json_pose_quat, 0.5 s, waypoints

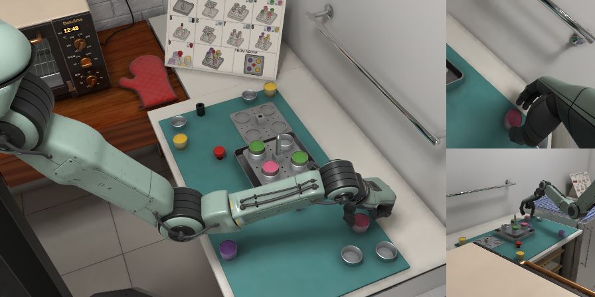R 766 9 867, 0 0 -100, 93 36 0, 51, tips 19 21 148, 31 91 150, 8 91 150, -13 48 80. Camera 385 -657 1866, 5 69 -72, 99 -13 -6
{"arm": {"position": [0.766, 0.009, 0.867], "rotation": [0.001, -0.565, -0.825, 0.002], "gripper": 0.051, "thumb": [0.019, 0.021, 0.148], "index": [0.031, 0.091, 0.150], "middle": [0.008, 0.091, 0.150], "ring": [-0.013, 0.048, 0.080]}}

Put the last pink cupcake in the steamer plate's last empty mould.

{"arm": {"position": [0.764, 0.010, 0.847], "rotation": [0.001, -0.565, -0.825, 0.001], "thumb": [0.020, 0.021, 0.148], "index": [0.030, 0.090, 0.150], "ring": [-0.013, 0.049, 0.079]}}
